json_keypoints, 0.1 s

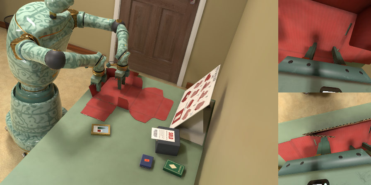R 511 -83 802, 2 12 -99, -3 99 12, 0. L 598 60 776, 9 0 -100, 0 100 0, 51. Base. Camera 1064 -1344 1830, -19 78 -59, 93 34 15
{"right": {"points": [508.8, -97.6, 921.3, 511.4, -92.9, 801.0, 510.8, -73.1, 803.4]}, "left": {"points": [587.7, 60.7, 895.1, 598.3, 95.7, 775.5, 598.2, 25.1, 775.6]}, "base": [0.0, 0.0, 0.000]}

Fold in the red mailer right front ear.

{"right": {"points": [500.6, -91.9, 914.8, 503.4, -86.7, 794.5, 502.8, -66.9, 797.0]}, "left": {"points": [587.3, 61.0, 886.6, 597.8, 95.3, 766.8, 597.7, 24.9, 767.4]}, "base": [-0.1, 0.0, 0.000]}
